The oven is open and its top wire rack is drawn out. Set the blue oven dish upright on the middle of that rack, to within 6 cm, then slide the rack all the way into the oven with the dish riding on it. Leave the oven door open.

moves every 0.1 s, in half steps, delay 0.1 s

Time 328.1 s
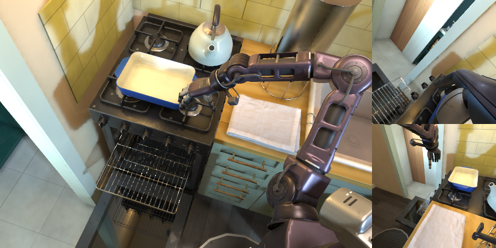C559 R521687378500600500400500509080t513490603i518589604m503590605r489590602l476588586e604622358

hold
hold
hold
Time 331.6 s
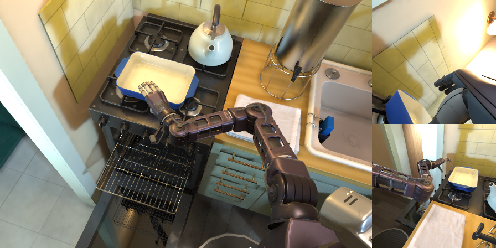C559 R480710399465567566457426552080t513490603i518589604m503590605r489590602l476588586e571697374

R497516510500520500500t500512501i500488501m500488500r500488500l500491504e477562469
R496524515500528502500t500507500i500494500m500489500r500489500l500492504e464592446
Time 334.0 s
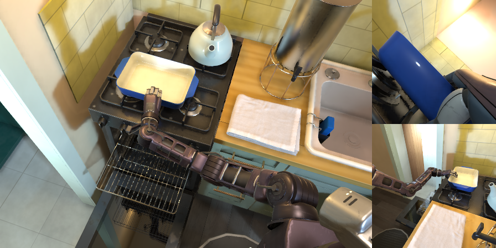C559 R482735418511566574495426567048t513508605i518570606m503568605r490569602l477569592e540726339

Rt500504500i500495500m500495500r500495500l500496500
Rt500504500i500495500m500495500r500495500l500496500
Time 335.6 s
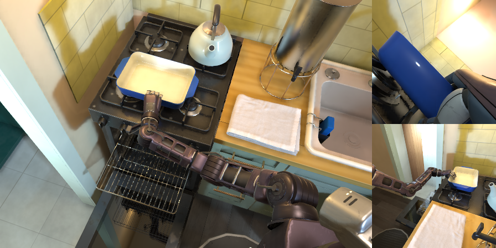C559 R482735418511567574495426567022t513515605i518557605m504543605r490545602l477548592e540726339

Rt503534488i499486496
Rt503535486i499488497m501495498r500498500l500498500
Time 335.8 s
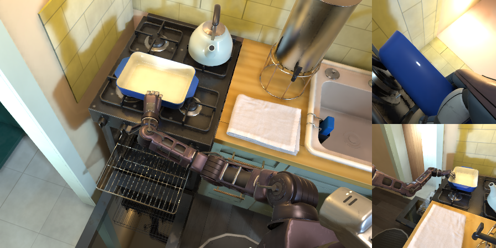C559 R482735418510567573496427568015t514517605i517551603m503539602r490547602l476549592e540726339

Ri500491498
Rt502534487
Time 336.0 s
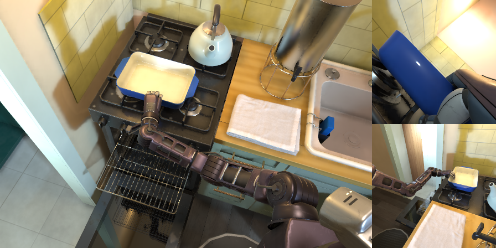C559 R482735418510568573496427568013t513517605i517550603m504537601r490546602l476548592e540726339

Ri500493498
R500494498
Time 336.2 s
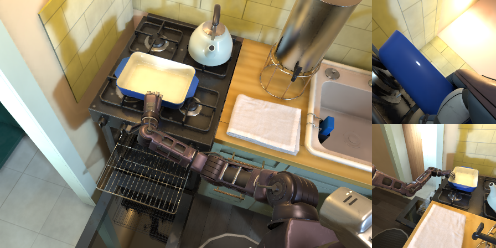C559 R482735418510568573496427569013t513517605i517550603m505537601r490545602l476547592e540726339

R499486496508498499500
R499472494512498498500e501504494
R499454492516498498500e497506490
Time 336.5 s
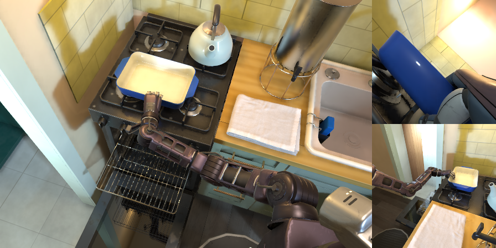C559 R482735418510567573496427568014t514516605i517550603m504536601r490545602l476547592e540726339

R501440490518498497500e499504496
R502432488522498497500t500538486i500494499m499501500e505500503
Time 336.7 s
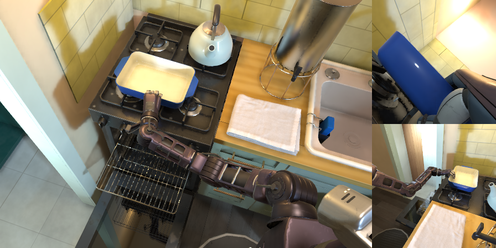C559 R481729417510564576495424564019t515512605i517551603m505537601r490545602l476547592e540727338

R502426486522498499500t499540486i500494499l501499499
R502428486522496499500
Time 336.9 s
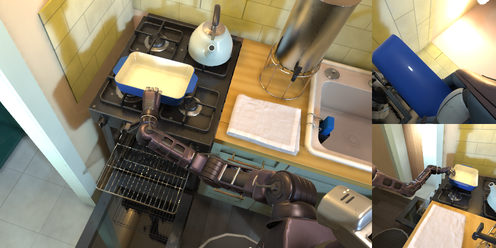C559 R481724417510560579495421561023t515509605i517552603m504538602r490545602l476548592e540727338

R502432488524498499500e503498504
R505434489526498498500e497500496
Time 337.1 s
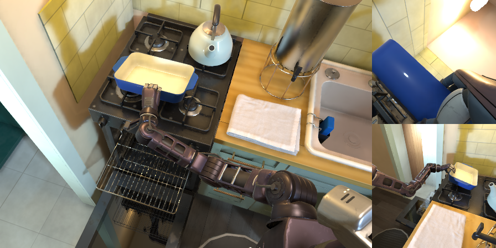C559 R481718416509556582494418557026t515507605i517553604m503539602r490545602l477548592e540727338

R502434488524498499500t499544486m501497499l500499500
R502438488524498497500
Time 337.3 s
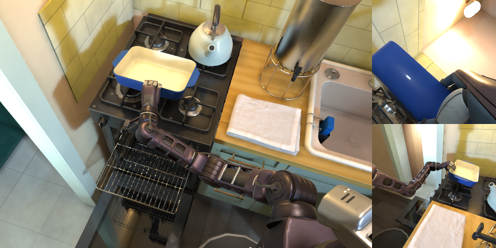C559 R481712416509551586493415552026t515508605i517553604m503539602r490545602l477548591e539727337

R503442490524498497500
R505452491520500499500
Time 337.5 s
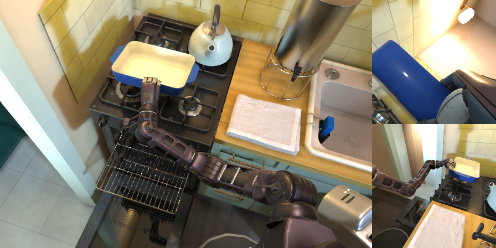C559 R480705415508545589492411546026t514507604i517553604m504539602r490545602l477549592e539726338

R505464491516500500500
R503476492
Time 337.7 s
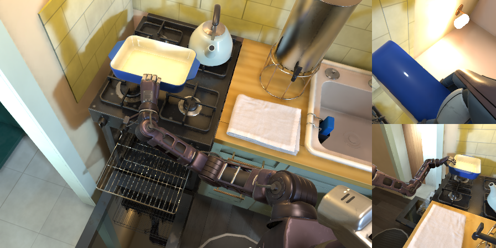C559 R480702415508543590492410543026t514507604i517553604m504539602r490545602l477549592e539726339

R503486493t498544487i500493499m500496498
hold
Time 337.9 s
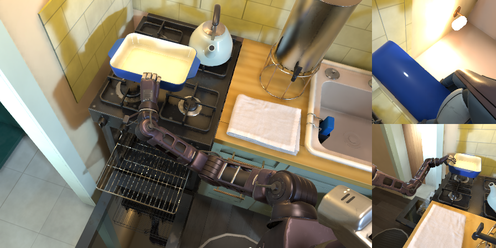C559 R480701415508542590492410543026t514507604i517553604m504539602r490545602l477549592e539726339

hold
R502490484508498499500
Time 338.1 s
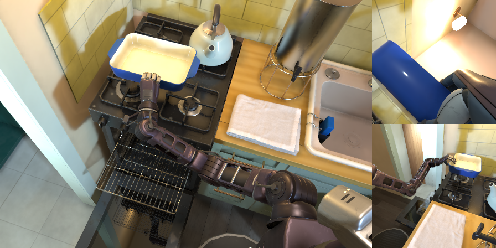C559 R480702415508542590492410543027t514507604i517554605m504539602r490545602l477549592e539726339

R500490472510496499500t498545487i501491498
R498490460510494499500
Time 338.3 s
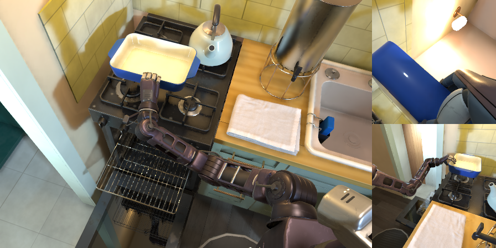C559 R480701414507542590492410543027t514507604i517554605m504539602r490545602l477549592e539726338

R495492450508492499500
R491494439508490501500
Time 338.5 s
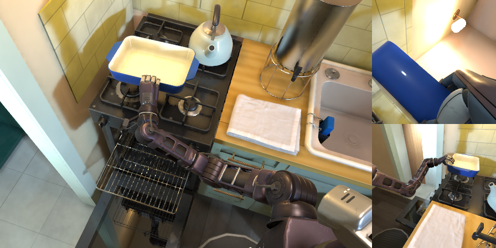C559 R479701410505542591490410542026t513506604i518553605m504538602r490545602l477549592e540728336

R490494429510490501500
R489494419510488501500
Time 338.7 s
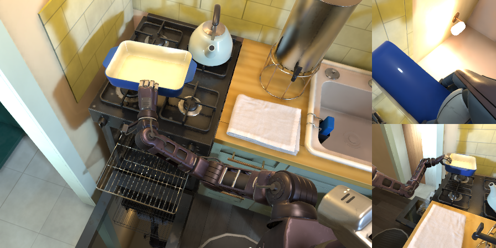C559 R477702402501542591489410541027t513506604i518553604m504538602r490545602l477549592e541730333

R487494411510486499500
R485496407510484499500
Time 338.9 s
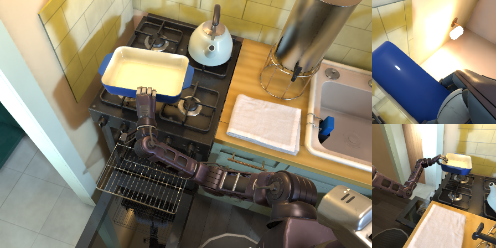C559 R476702395497541591487409541027t513506604i518553604m504538602r490545602l477549592e542733329

R485496407510486501500e510520456
R485496407508486501500
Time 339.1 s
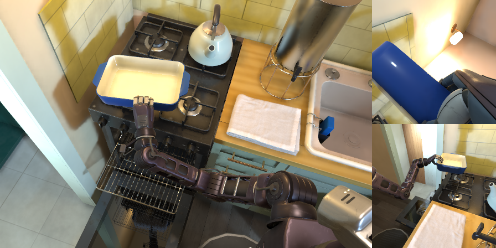C559 R473703386492541591485409539027t513506604i518553604m504538602r490545602l477549592e543735323

R483496406508488501500i499494499m500496498
R483496407508488501500
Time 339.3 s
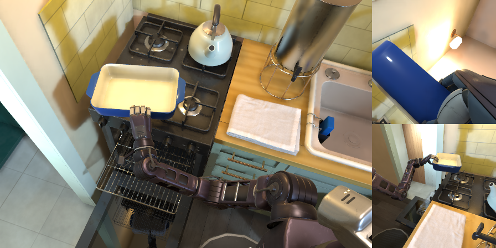C559 R471703376487541590483409539027t513506604i518553604m504538602r490545602l477550592e543736318

R481498408510490503500
R479498408510490501500i500492498
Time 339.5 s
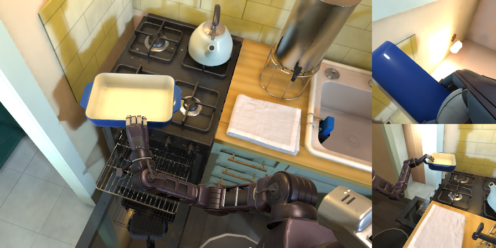C559 R469704367484541590481409538027t513506604i517554605m504538601r490545602l476550592e542737313

R479498408508490501500
R479500408508492501500
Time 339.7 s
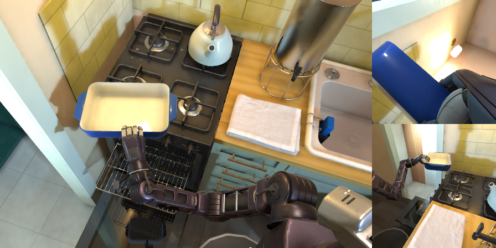C559 R466705357480540589480409537027t513506604i517554605m504538601r490545602l476550592e541737308

R479502408508494503500
R479506412508494503500e492498475
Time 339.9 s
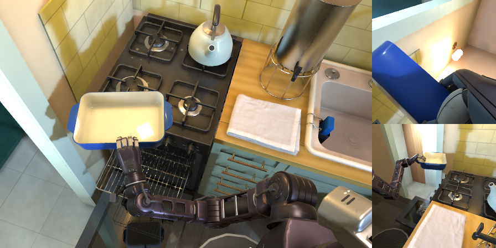C559 R463706348478540589479409536027t513506604i518553605m504538601r490545602l476550592e540737303

R480514414508494503500e492496487
R481528422508494501500e493496495
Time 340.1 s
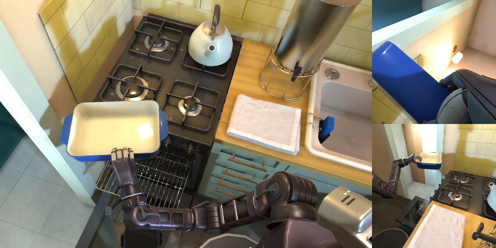C559 R460708339476540588479409536027t513506604i518553605m504538601r490545602l476550592e539737301

R485542434508494501500e497498494
R492552455e503502490
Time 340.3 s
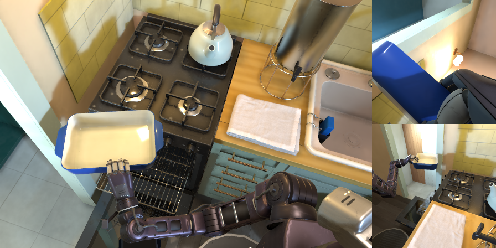C559 R457712331474540588478409535027t513506604i518553605m504538601r490545602l476550592e539736300

R498552474e506504487
R502546486e507502489
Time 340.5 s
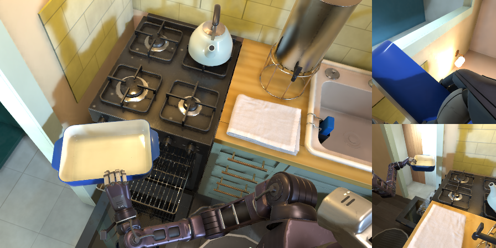C559 R456720327473540587477409535027t513506604i518553605m504538601r490545602l476550592e539737298

R503536490e505502491
R503524490i500493498m500496497l502497499e501500494
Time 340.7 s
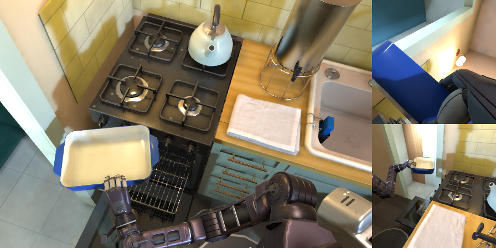C559 R456724327473540587477409535027t513506604i518553605m504538601r490545602l476550592e540737296

R503514492e501500496
R503502493
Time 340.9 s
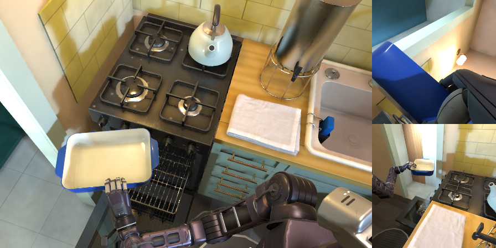C559 R456728326473541587477409535026t513506604i518553604m503537600r490545602l477550592e540737295

hold
Rt499546487l500498500
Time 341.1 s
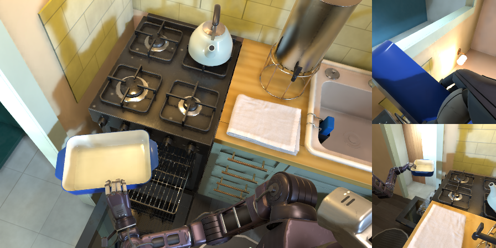C559 R456729326473541587477409535026t513506604i518553604m503536600r490545602l477550592e540737295

hold
hold
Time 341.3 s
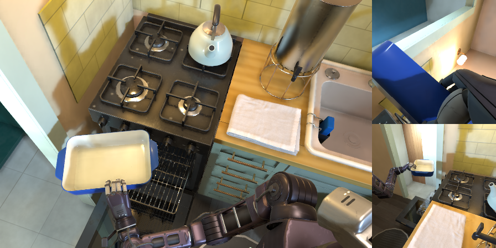C559 R456728326473541587477409535026t512506604i518553604m503536600r490545602l476550592e540737295

hold
R505488495
R508486497
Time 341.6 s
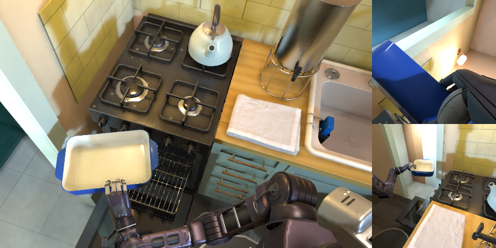C559 R456728326473541587477409535026t512506604i518553604m503536600r490545602l476550592e540737295

Ri500494499l502496499
hold
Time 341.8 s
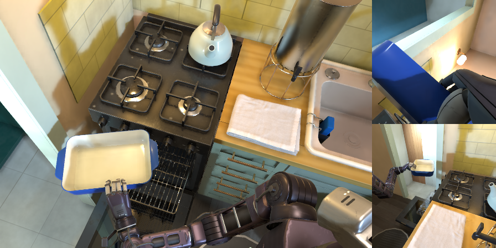C559 R456728326473541587477409535026t512506604i517553604m503536600r490545602l476550592e541737295

R505492495
hold
